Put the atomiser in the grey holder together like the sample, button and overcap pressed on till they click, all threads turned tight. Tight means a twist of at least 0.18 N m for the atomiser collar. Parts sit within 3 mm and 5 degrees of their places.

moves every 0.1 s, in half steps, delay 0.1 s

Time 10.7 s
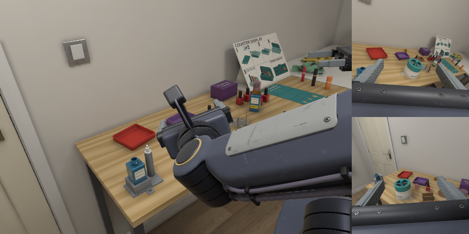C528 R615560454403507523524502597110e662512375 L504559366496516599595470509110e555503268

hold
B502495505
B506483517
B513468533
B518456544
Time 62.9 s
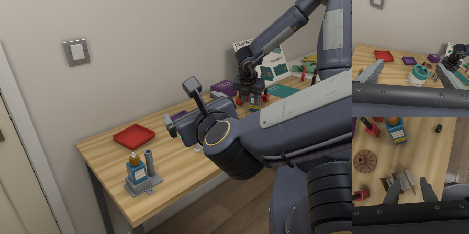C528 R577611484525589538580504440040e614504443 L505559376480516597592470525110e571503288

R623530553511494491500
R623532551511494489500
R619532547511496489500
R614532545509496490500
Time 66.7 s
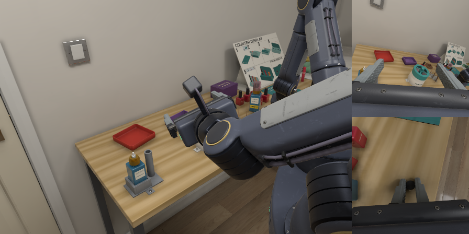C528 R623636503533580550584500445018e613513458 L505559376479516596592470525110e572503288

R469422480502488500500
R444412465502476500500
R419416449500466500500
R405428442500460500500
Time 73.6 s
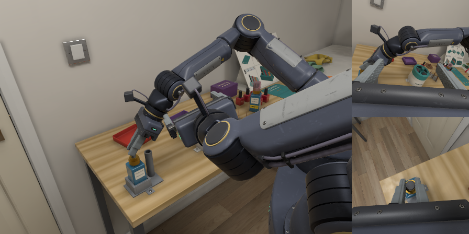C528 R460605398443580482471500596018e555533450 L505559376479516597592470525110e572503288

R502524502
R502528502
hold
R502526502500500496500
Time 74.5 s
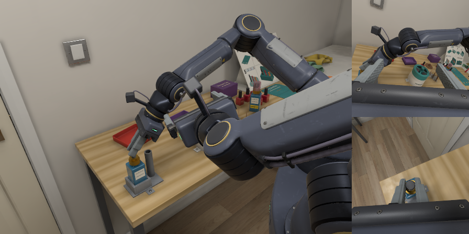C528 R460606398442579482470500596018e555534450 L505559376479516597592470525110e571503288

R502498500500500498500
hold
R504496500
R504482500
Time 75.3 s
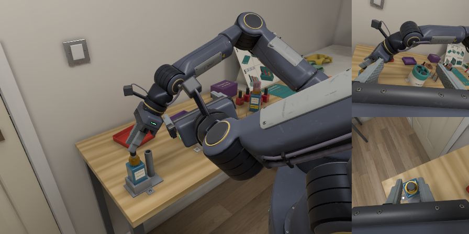C528 R460600398443580482470500595032e556532450 L505559376479516597592470525110e572503288

hold
hold
R502498498500500500468
hold
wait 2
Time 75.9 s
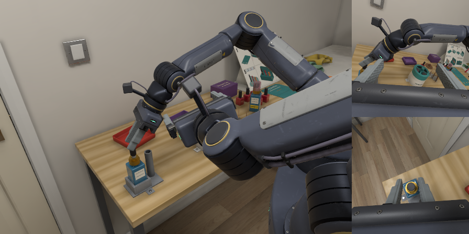C528 R460599398443580482470500596032e557532450 L505559376479516597592470525110e572503288

hold
hold
hold
hold
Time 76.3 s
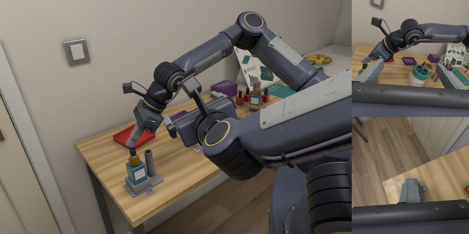C528 R460599398443580482470500596000e557532450 L505559376479516597592470525110e572503288

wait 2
R502504502
R502512502
R502522500
R502526500
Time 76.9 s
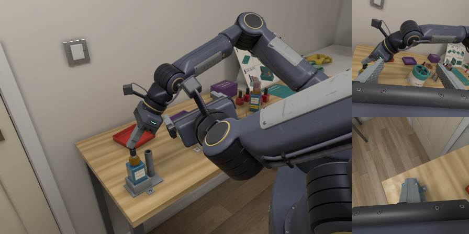C528 R460601398443580482470500595000e557532450 L505559376479516597592470525110e572503288

R504532500
R504538500
R504540502
hold
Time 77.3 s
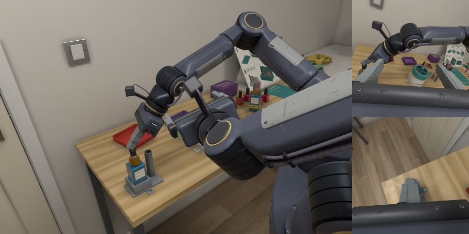C528 R460601398440578482470500596000e557532450 L505559376479516597592470525110e571503288

hold
R502518502
R502498502
R502488500
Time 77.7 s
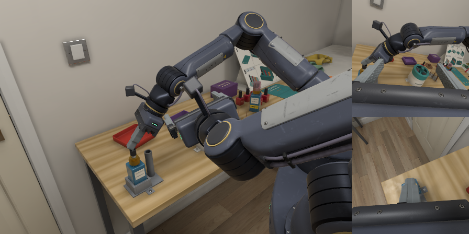C528 R460601398441579482470500595000e557532450 L505559376479516597592470525110e571503288

R502482500500500498540
hold
hold
hold
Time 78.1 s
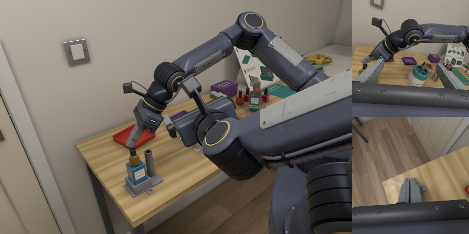C528 R460599399443580482470500596008e557532450 L505559376479516597592470525110e572503288

hold
hold
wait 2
R502482500500500500512
R506466508500498500500
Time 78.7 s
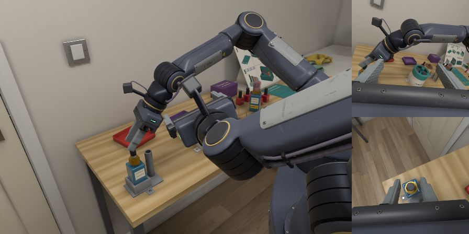C528 R460599399443580482470500596040e557532450 L505559376479516597592470525110e572503288

R514452537502494498500
R524454572502490496500
R534458598500486496500
R543466615500482496500
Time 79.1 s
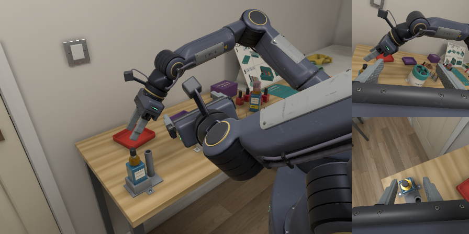C528 R463590408445581480466500594052e565531458 L505559376480516597592470525110e572503288

R553474617502480496500
R557482616502480494500
R563488614504480494500
R566496610504480494500
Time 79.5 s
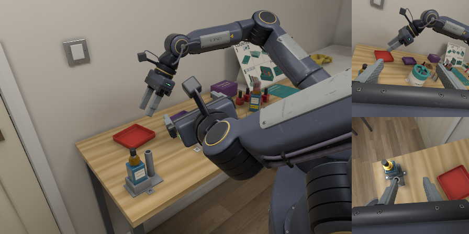C528 R472585429450583475455500589052e575534469 L505559376480516597592470525110e572503288

R572504607504480494500
R578514605502480494500
R580524599502478494500
R583534593504478494500
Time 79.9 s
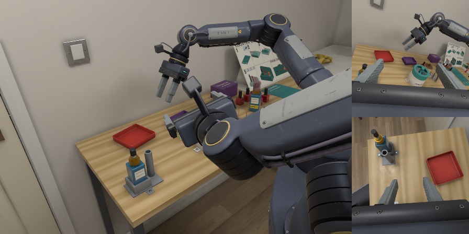C528 R486586451457585470443500582052e589538478 L505559376480516597592470525110e572503288

R583548585504480496500
R585562579504482496500
R580576569504482496500
R575586559504484496500
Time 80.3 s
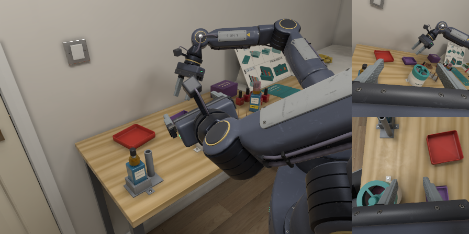C528 R503596470464587467432500573052e602544484 L505559376480516597592470525110e572503288

R561590544504486496500
R550588535504490496500
R531566520502492498500
R519542511
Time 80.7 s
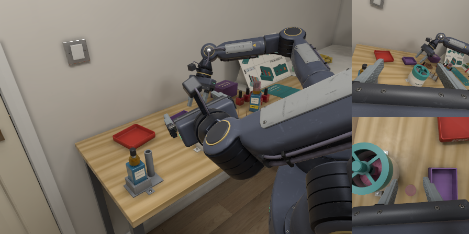C528 R516614480470589465425500566052e611552488 L505559376479516597592470525110e572503288

R508518502
hold
hold
hold
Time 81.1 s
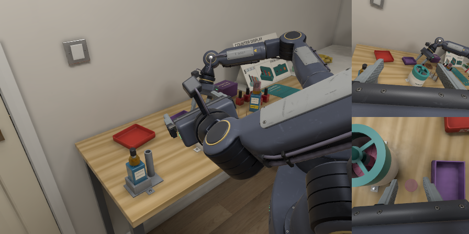C528 R518619481470589465423500564052e612555489 L505559376479516597592470525110e572503288

hold
hold
R500498496
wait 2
R500498498
hold
R500502498
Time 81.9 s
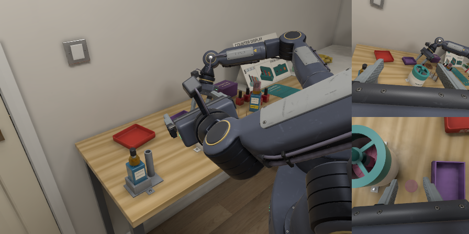C528 R518619481471589465423500564052e612555489 L505559376479516597592470525110e572503288

R502524500
R502548500
R504564500
R502560498
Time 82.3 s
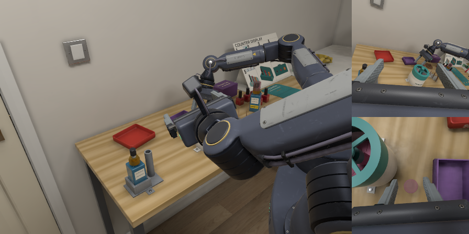C528 R518626481471589465423500564052e611558490 L505559376479516596592470525110e572503288

R502544498
R500526498
hold
R500502498
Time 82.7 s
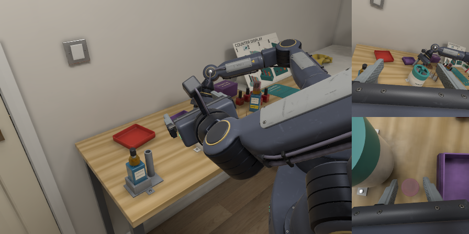C528 R518635481471589465423500564052e611563491 L505559376479516597592470525110e572503288

hold
R502498498500500500470
hold
hold
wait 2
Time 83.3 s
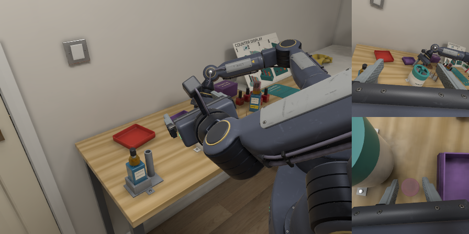C528 R518635481471589465423500564034e611563491 L505559376479516597592470525110e572503288

hold
hold
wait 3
R500474498
R498446496
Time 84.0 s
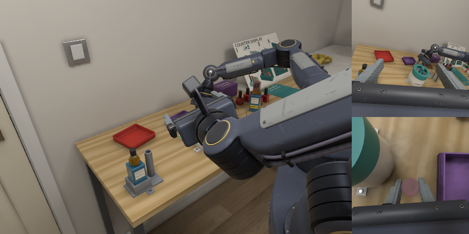C528 R518634481471589465423500564033e611563491 L505559376479516597592470525110e572503288

R493408490502502500500
R483384481500504498500
R468378468500508498500
R451382453500512500500
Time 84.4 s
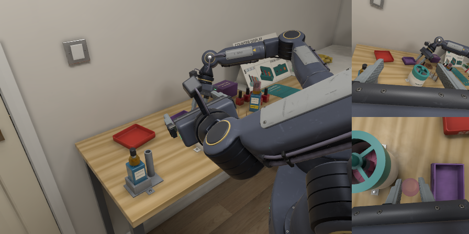C528 R516615479470589466425500566033e611554489 L505559376479516597592470525110e572503288

R438398438500516500500
R428412426500520500500
R425432417500522500500
R421442409500522502500
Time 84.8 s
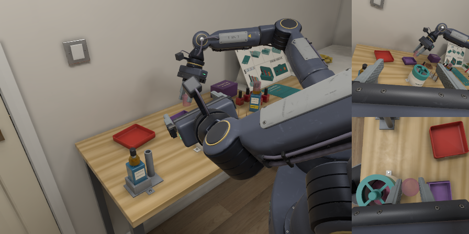C528 R500594464466590471435500576033e599541482 L505559376479516596592470525110e572503288

R420456403500522502500
R420466397500524502500
R422478393500524500500
R425484389500524500500
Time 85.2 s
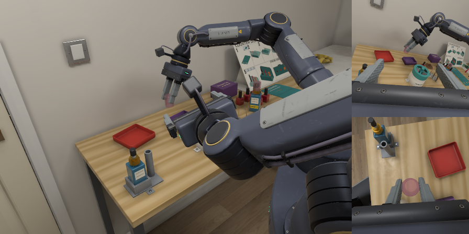C528 R486587447462589476446500584033e587536476 L505559376479516596592470525110e572503288

R431492388500524500500
R435496388500524502500
R442502390500522502500
R446508393500520502500
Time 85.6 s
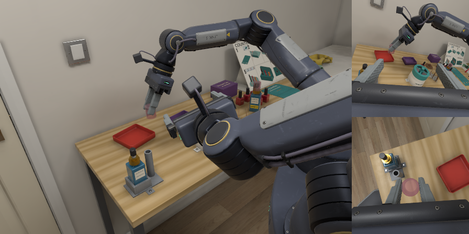C528 R471586424459589482461500592033e570533464 L505559376479516596592470525110e572503288

R455512407500518502500
R463514418500516502500
R474518432500514500500
R480524441500510500500
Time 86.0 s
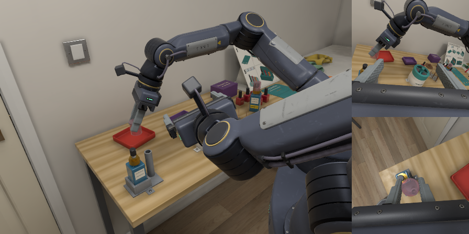C528 R462589405456589488473500596033e557532451 L505559376479516597592470525110e572503288

R488534463500506500500
R495542482
R500540496
R502534500
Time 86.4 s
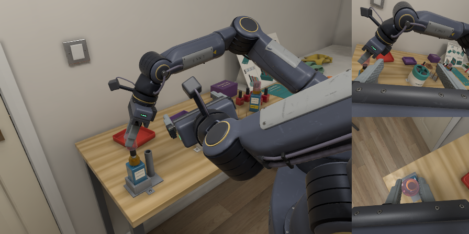C528 R459598398456589490477500597033e551535445 L505559376479516597592470525110e572503288

R502528502
R504524500
R502518500
R502514500
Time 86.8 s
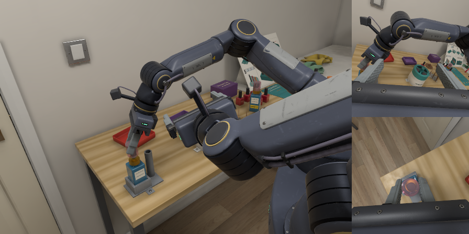C528 R459603398456589489476500597033e550536446 L505559376479516597592470525110e572503288

hold
hold
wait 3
R504498500
R504498502
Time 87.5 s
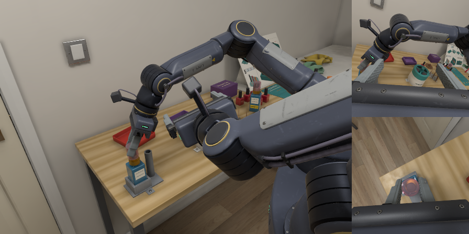C528 R459604398456589489476500597033e550537446 L505559376479516597592470525110e572503288

R504498502
hold
hold
R502500500500506500500
R502502500500514502500
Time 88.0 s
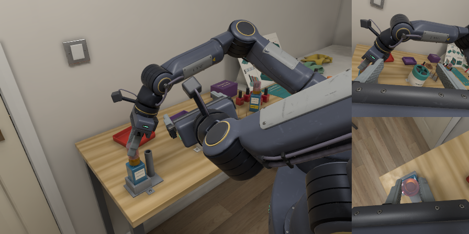C528 R459604398456589489476500597033e550537446 L505559376479516597592470525110e572503288

R502502500500518502500
R502502502500522500500
R502502504500522500500
R504502502500522500500
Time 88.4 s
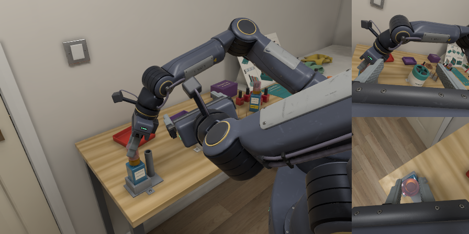C528 R459605398455589495490500600033e550534443 L505559376479516597592470525110e572503288

R504504502500522500500
R504504502500518498500
R504506502500512498500
hold
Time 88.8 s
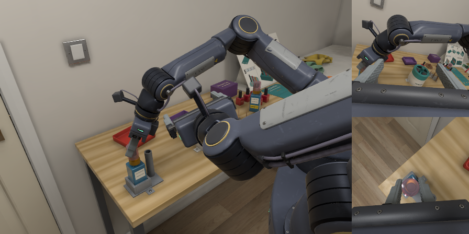C528 R459605399454589502503500600033e549533440 L505559376479516597592470525110e572503288

hold
R504500500500498498500
R506496500500494498500
R504498500498490498500
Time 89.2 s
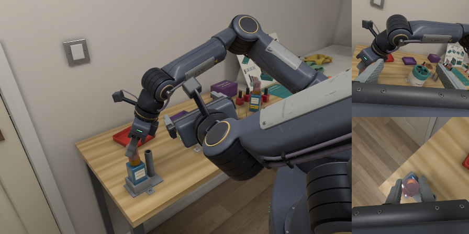C528 R459605399454589503505499600033e549533439 L505559376479516597592470525110e572503288

R502498500498486500500
R502500500500484500500
R502502498500480502500
R502502498500480502500
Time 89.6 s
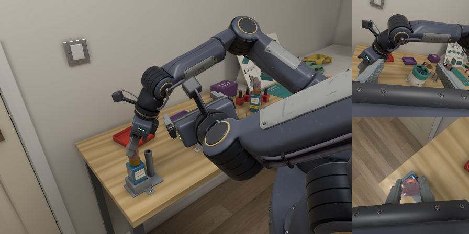C528 R459605399455589498496500600033e550534442 L505559376479516597592470525110e572503288

R502502498500482500500
hold
R504500500500496500500
hold
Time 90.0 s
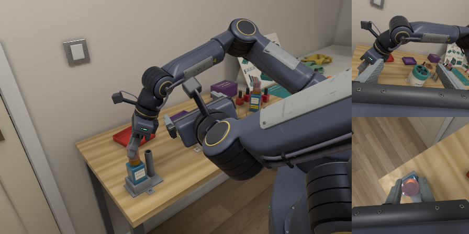C528 R459605398455589493484500599033e550536444 L505559376479516597592470525110e572503288

hold
hold
R502504500
R502510500
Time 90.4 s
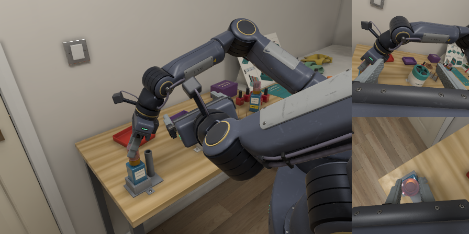C528 R459606399455589493484500599033e550536445 L505559376479516597592470525110e572503288

R502516500
R504518500
R504524500
R502530500
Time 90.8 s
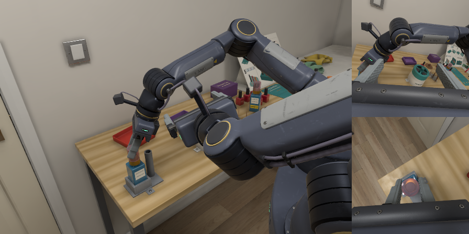C528 R459606398454589493484500599033e550536445 L505559376479516597592470525110e572503288

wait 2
R504526500
hold
R504522500500500496519
R504512500
R504500500
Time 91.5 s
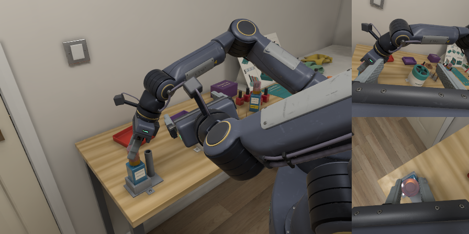C528 R459607399454588493484500599033e550536445 L505559376479516597592470525110e571503288

R504498500
hold
hold
hold
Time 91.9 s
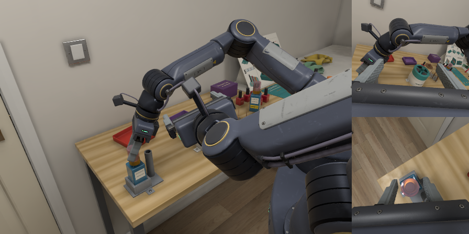C528 R459607399455589493484500599052e550536445 L505559376479516597592470525110e572503288

hold
hold
R504480500
R508460500
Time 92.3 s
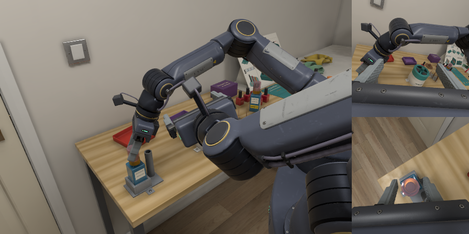C528 R460607399455589493484500599052e550536445 L505559376479516597592470525110e572503288

R522434503
R536418506
R550420509
R552438509
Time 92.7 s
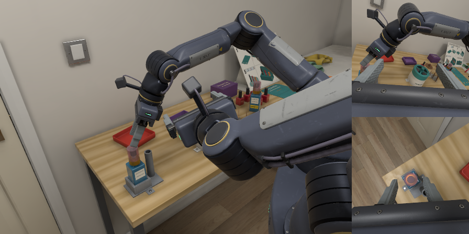C528 R464593399455589493484500599052e555531446 L505559376480516597592470525110e572503288

R542460507
R528476504
R514490503
R506498500
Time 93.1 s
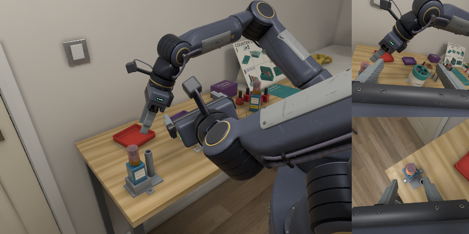C528 R472585401455589493484500599052e563524448 L505559376479516597592470525110e572503288

hold
hold
R502498500
hold
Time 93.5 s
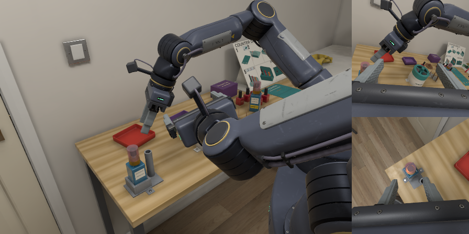C528 R472585400455589493484500599052e563524448 L505559376479516597592470525110e572503288

hold
hold
hold
hold
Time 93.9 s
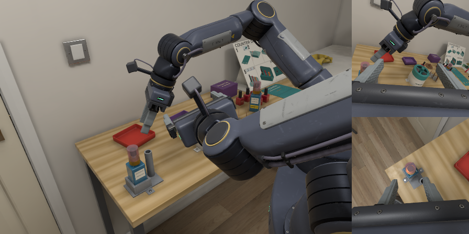C528 R472585400455589493484500599052e563524448 L505559376479516597592470525110e572503288

done
